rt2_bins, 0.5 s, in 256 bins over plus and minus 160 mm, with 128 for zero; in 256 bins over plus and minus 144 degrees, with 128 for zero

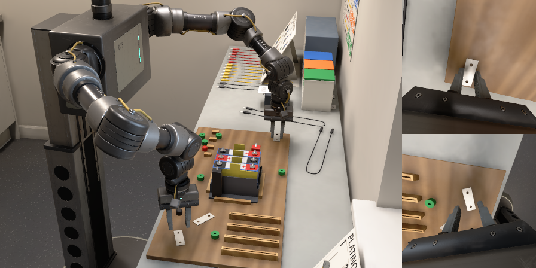R 399 -327 70, 0 1 -100, -89 -45 0, 39. L 581 365 28, 0 1 -100, -99 -14 0, 24. Base. Camera 798 -1446 1009, -25 84 -48, 96 28 -1

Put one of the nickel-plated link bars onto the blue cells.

0 128 128 128 128 128 128 164 123 79 176 128 128 128 255 128 128 128
